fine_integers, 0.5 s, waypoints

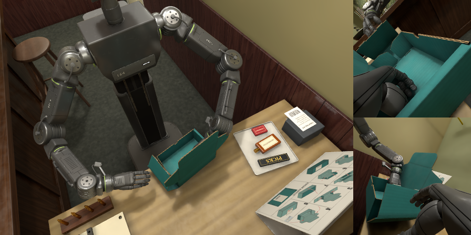R 470 -178 952, -9 58 -81, 47 74 48, 62, tips 13 3 106, 18 77 106, 3 78 106, -10 78 102, -23 78 90. L 477 96 866, -1 0 -100, -4 100 0, 29, tips 13 -19 105, 19 -63 106, 3 -59 106, -10 -59 102, -23 -61 92. Base. Camera 887 -135 1818, -55 20 -81, 47 88 -10
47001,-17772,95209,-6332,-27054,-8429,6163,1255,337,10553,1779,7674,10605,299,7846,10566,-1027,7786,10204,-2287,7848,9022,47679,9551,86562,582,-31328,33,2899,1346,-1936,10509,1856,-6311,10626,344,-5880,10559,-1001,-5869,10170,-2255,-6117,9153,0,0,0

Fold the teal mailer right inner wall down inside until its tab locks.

48489,-14017,94127,-1728,-29510,-10092,6337,1278,176,10490,1768,7758,10525,302,7771,10544,-1017,7793,10209,-2302,7806,9016,48730,10682,86068,311,-31404,-106,2409,1194,-2031,10500,1673,-5472,10476,341,-5862,10561,-998,-5874,10167,-2260,-6121,9151,8,8,3
